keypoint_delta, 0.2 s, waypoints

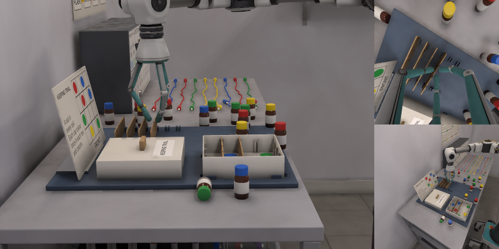R -90 341 1406, 1 100 0, 100 -1 -3, 16, tips 0 -15 199, 12 7 199, -13 7 199. Base. Camera 403, -1 25 97, 100 2 0

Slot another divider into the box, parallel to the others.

R500512500495499500504499500t500500500i502501501m499500500
